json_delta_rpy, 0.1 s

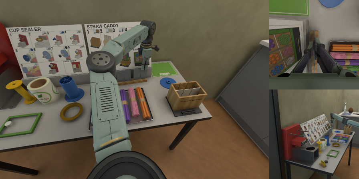R 847 -190 124, 0 1 -100, -100 -3 0, 2. Base. Camera 236 -14 551, 69 -12 -72, -17 -98 0

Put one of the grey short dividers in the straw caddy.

{"arm": {"position": {"x": -0.5, "y": 0.1, "z": 5.9}, "grip": 0.00}}
